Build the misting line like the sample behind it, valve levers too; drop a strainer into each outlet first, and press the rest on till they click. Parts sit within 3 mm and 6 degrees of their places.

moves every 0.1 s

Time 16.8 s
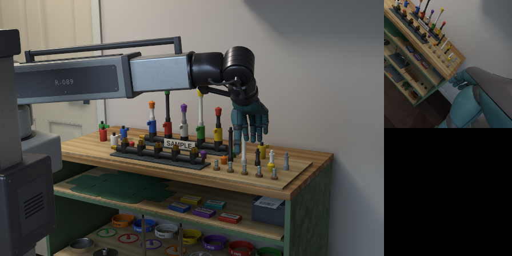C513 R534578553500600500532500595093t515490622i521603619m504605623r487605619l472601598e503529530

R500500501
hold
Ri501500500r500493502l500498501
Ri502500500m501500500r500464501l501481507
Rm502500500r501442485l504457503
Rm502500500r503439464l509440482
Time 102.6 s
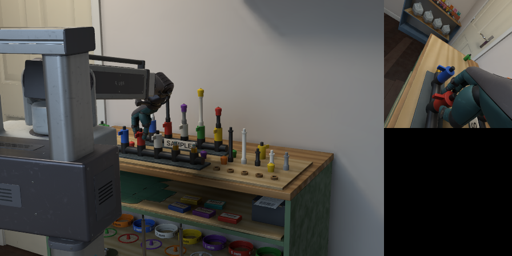C513 R451610703499600501435499576020t514530621i524564622m505565622r492529564l483531556e462556662

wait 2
R501504501t502515495i499493498m500493497r500500499
R501501500t499500500i499500500m500501500r500499500
R501499500t500499500i500501500r499500500
R501498500r500501500
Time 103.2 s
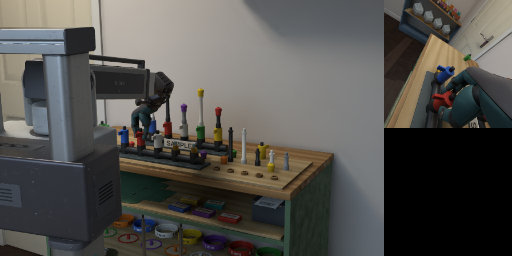C513 R451609703499600501435499576024t514528622i524566623m505567622r492528565l483531557e462556662

R501497501t500500499i500500499m500500499r500501500
R501496501t500500499i500501500m500501500r500500499
R501493500t500496500i500504500m500504500r499500500l500500501
R501488500t501491500i499510500m500509500r500500503l499501504
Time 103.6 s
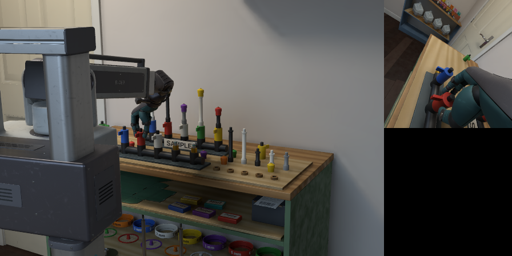C513 R451607703500600501435499576028t514526621i524568623m505569622r492529565l483531557e462554662

R501477501i499508500m501507500l499500506
R499468503500501500500t501495500r500502508l500500510
R491474517500506500500l500500506
R482487533500511500500t500500501r499501506
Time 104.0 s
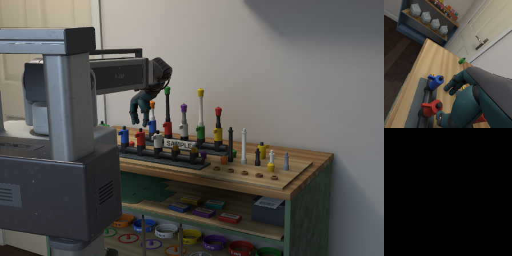C513 R449596706500600501438499578043t515518621i523576623m506576622r492530573l482531565e460545663

R477497543500513500500r500501503l500501502
R475501546500514500500r500501503l500501502
R475503547500515500500l500501505
R475504546501515500500r500500502
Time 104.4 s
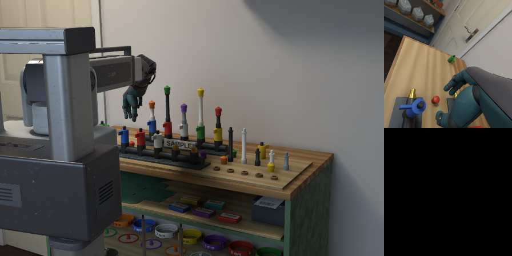C513 R439596724500600500455500589043t515519622i523576623m506576622r492531577l482532568e448545677

R475506546501515500500
R475506546501515499500
R475506546501515499500
R475507546501515500500
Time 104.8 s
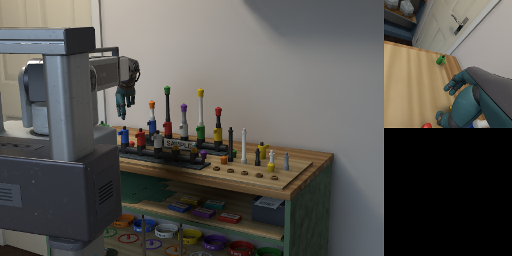C513 R427598744501600500476500597043t515519622i523576623m506576622r492531579l482532571e435546693

R476507546500515500500
R476508545500515500500
R476508545501515500500
R475509546501515500500
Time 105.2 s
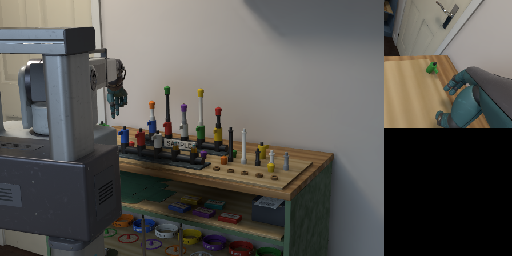C513 R416601763501600500498500600043t515519622i523576623m506576622r492531579l482532571e420549710

R475510545500515500500
R476510545500514499500
R477511544501514499500
R477512542501514500500
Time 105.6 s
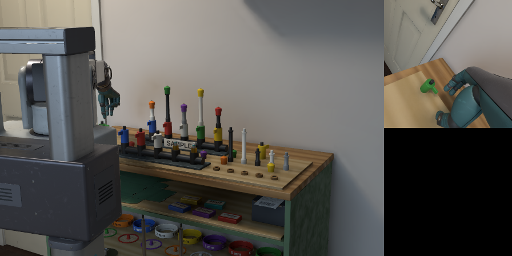C513 R404605782502600499519500598043t515519622i523576623m506576622r492531579l482532571e405553730

R482513534501511500500
R487512524500508500500
R494507512
R499502504501501500500
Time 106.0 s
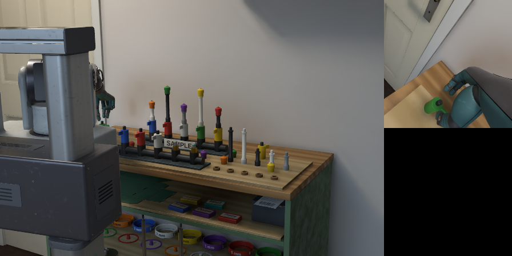C513 R398610793501600499531501595043t515519622i523576623m506576622r492531579l482532571e397557741

R501500500
hold
R501502500t500502500i500499501m500499501
R501512500t500505500i500496501m500496501
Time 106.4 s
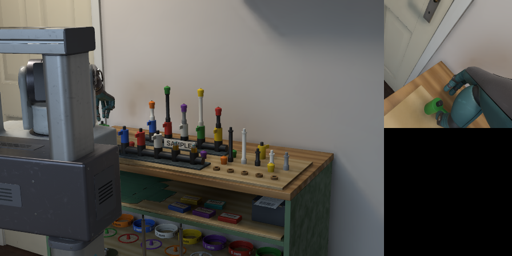C513 R398611793501600500531500595042t515519622i523576623m506576623r492531579l482532571e397558741

R500522500t500505500i500496500
R500524500t500505500i500493500m500494500
R500520499501500501500t500505500i500492500m500494500
R501511499t500505500i500493500m500494500
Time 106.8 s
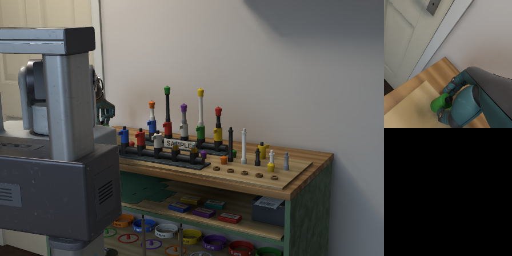C513 R397620793501600500531499595029t515525622i523569623m506569623r492531579l482532571e396566741

Rt500505500i500492499m500494500
Rt500500499i500497500m500494500
Rt501507498i500495499m500496498r500500499l501500500
Rt502519494i499490498m500492496r500499496l501499497
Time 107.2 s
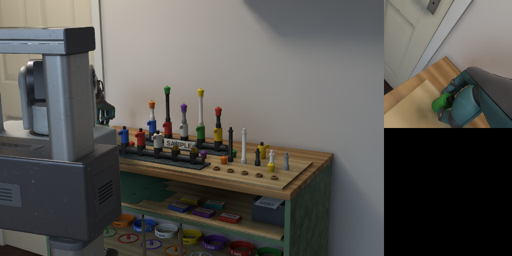C513 R397621793501600501531499595025t515525622i524565623m506565624r492531579l482532571e397567741

Rt504530488i498485496m499488494
Rt504532487i497483496m499486494r500499496l502499496
Ri497483495r500499496l502500496
Ri497482495r500499496l502500496
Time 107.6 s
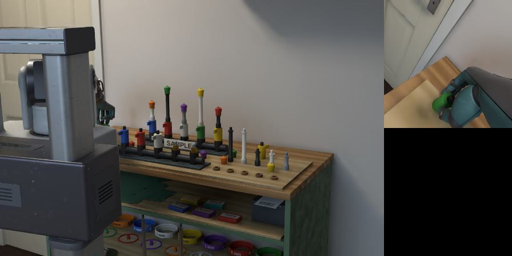C513 R397621793501600501531499595022t514527622i524564623m506564623r492530574l483531566e397567740

Rr500499496l501499496
Ri497483495r500499496l501499496
hold
Rr500499496l500500497
hold
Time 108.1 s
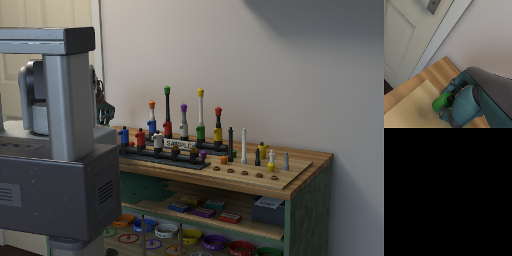C513 R397621793501600501531499595022t514527622i524564623m506564623r492528569l484530559e397567740

Rr500499496l500500498
R501496500
R502492499
R507487492500504500500t505531487r500500497l500501499
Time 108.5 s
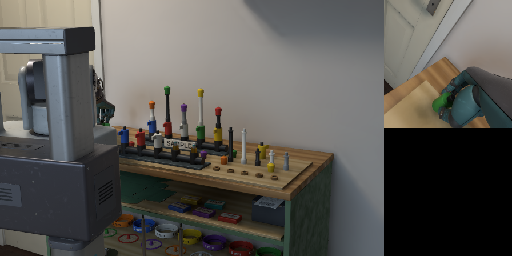C513 R398619792501600501532499595022t514527622i524564623m506564623r492528566l483530558e397565740

R514484483500508500500
R522481472500512500500
R529480463500516500500
R532480458500518500500
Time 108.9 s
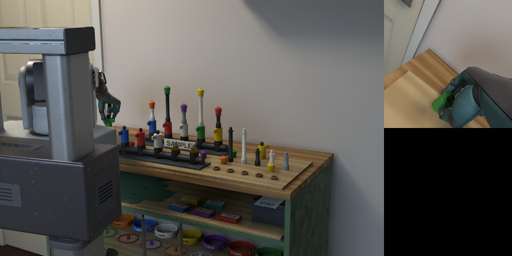C513 R408611779500600501550499587022t514528622i524564623m506564623r492528565l483531556e401559730

R533481458500518500500
R534482458499519500500
R534484457499519500500
R534484457499519500500
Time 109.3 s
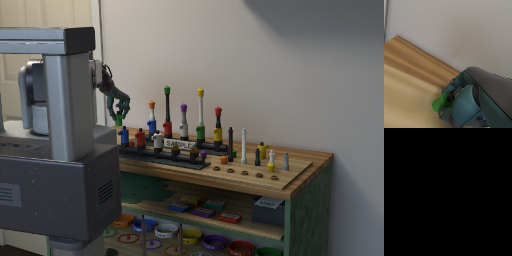C513 R422603761500600502572499570022t514528622i524564623m506564623r492528565l483531556e407552716

R534484457499519499500
R534485457500519499500
R534487457500519500500
R535487456499519500500
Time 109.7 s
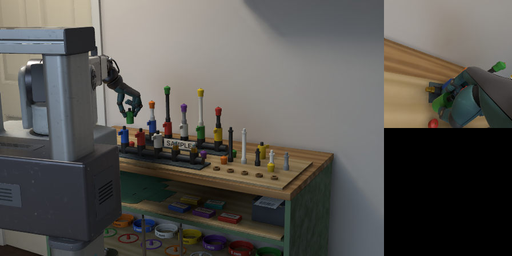C513 R437597743500600502588499547022t514528622i524564623m506564623r492528565l483531556e415546702

R535487456499519500500
R535488456499519500500t506531487i497482495r500501498
R535490457499519500500
R535491457499520499500
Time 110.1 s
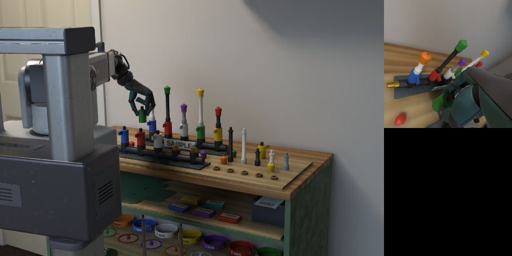C513 R452592724500600502598499520022t515527622i525564623m506564623r492528564l483531556e424542690

R535491456499520499500
R535493456499520500500
R536495456500520500500
R536498456500519500500
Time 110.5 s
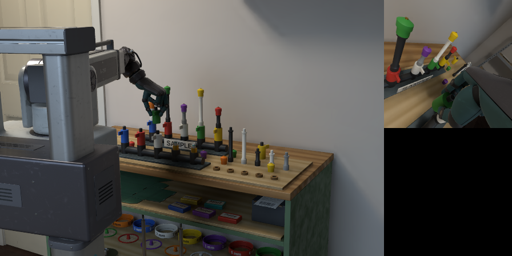C513 R467589706501600503600499491022t515527622i525564623m506564623r492528564l483531556e434539680

R535501455499519500500
R534507457499519500500
R532514460499518499500
R524522471499514499500
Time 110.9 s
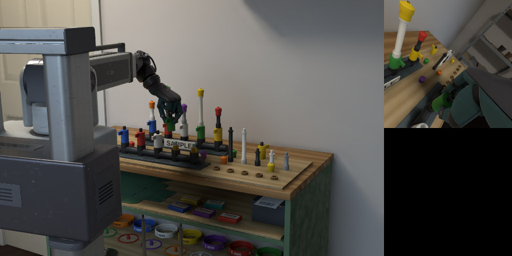C513 R481593688502600502594499465022t515527622i525564623m506564623r492528564l483531556e446541670

R515524484499508500500
R507517494499503500500
hold
hold
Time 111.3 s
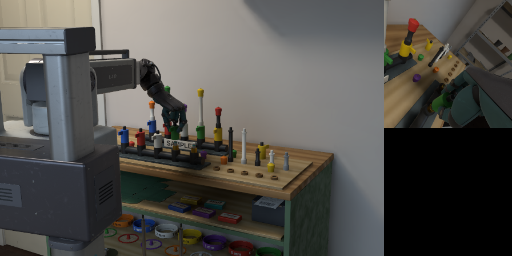C513 R484599685502600501592499461022t515527622i525564623m506564623r492528564l483531556e449547668

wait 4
R501501501
hold
hold
Ri496481494m500488495
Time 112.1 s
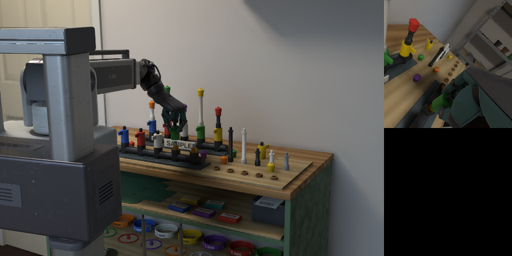C513 R484599685502600501592499461022t515527622i525564623m506564623r492528564l483531556e449547668

hold
R501502500500501501500
R501505500500502501500
R502509500
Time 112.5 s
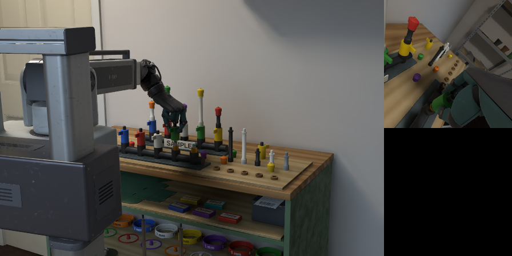C513 R484600685501600501592500460022t515527622i523564623m506564623r492528564l483531556e450548669

R501512501500501500500
R501513501
R501513500
R501513500
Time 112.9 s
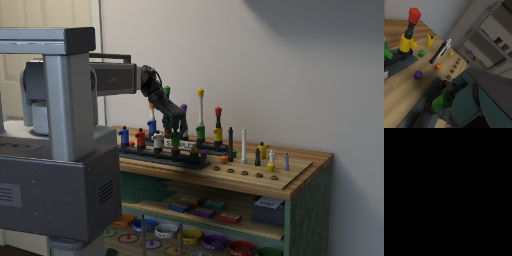C513 R484605685501600501591500459022t515527622i523564623m506564623r492528564l483531556e450552669

R500513500
R500515501
R501515501
R501514501t503530487i498482495m499486494
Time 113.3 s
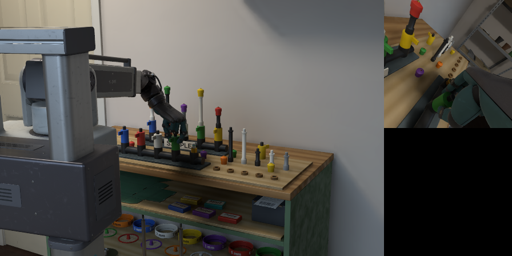C513 R484609685501600502591499459021t516528622i523564623m506564622r492528564l483531556e450555669

hold
hold
R501505501t501515495i499491498m500493497
R501501501t500500501i499500500m501500500r500500499
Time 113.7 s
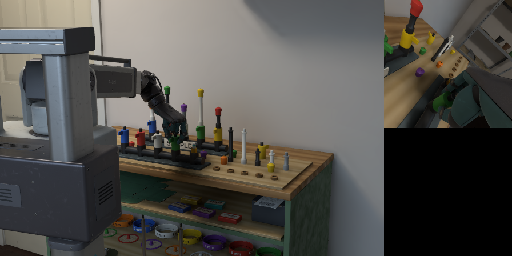C513 R484609685501600502591500459022t515527621i524565623m506564622r492528564l483531556e450556669

R501499501t500499500i499501500m500501500r500500501
R501498501r499500500
R500497501t500500499i500501500m500501500r500500499
R500496501r500500499
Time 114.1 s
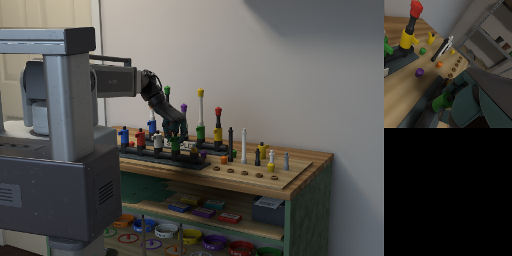C513 R484608685501600501591500459027t515525622i524567623m506567623r492528564l483531556e450555669

R501493501t501496500i500505500m500504500r500500501
R501488501t500493500i500510499m500509500r499501505l499501504
R501477500m500510500r499501506l500500505
R502468500500499500500i500505499m500506500r499503507l500500507
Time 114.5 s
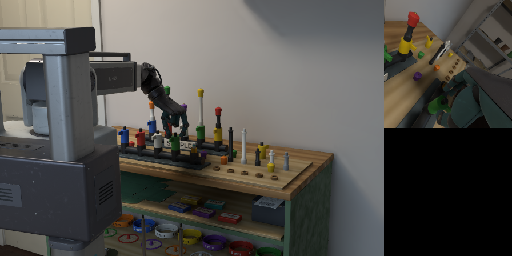C513 R484600685501600502591500459042t515519621i524576623m506576623r492529569l482531560e450550669

R509473502500493500500i500501500r500502508l500500510
R517483503499486500500r500501507l500501508
R521490503500482500500
R522494503500481500500r500500502
